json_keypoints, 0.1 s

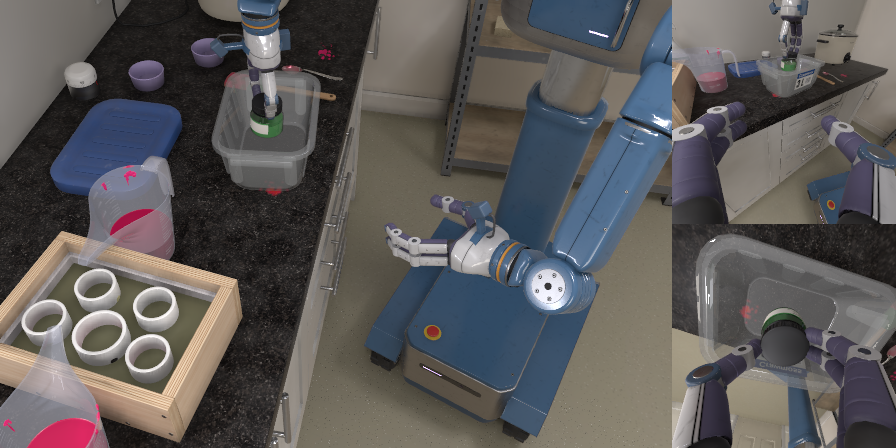R 458 -428 145, -1 0 -100, -69 -73 1, 44, tips 0 -31 145, 12 29 146, -12 31 146. L 569 -75 141, -25 -94 -24, -97 26 0, 84, tips 0 51 146, 12 -50 147, -12 -50 147. Camera 1191 136 836, -59 -33 -74, -52 86 3
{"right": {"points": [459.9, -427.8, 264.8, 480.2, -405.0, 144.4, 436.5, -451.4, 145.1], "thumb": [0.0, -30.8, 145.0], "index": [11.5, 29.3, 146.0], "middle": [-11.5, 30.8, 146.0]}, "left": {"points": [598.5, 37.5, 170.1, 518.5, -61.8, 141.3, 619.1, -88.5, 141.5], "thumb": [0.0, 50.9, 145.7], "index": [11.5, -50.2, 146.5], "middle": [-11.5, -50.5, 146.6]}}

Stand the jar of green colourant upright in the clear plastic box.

{"right": {"points": [460.1, -427.5, 224.6, 475.8, -410.5, 104.3, 442.1, -446.2, 104.9], "thumb": [0.0, 3.5, 131.8], "index": [11.5, 0.6, 135.2], "middle": [-11.5, 1.1, 136.4]}, "left": {"points": [598.8, 37.5, 170.0, 518.9, -61.9, 141.2, 619.2, -88.5, 141.5], "thumb": [0.0, 50.8, 145.7], "index": [11.5, -49.9, 146.5], "middle": [-11.5, -49.8, 147.0]}}
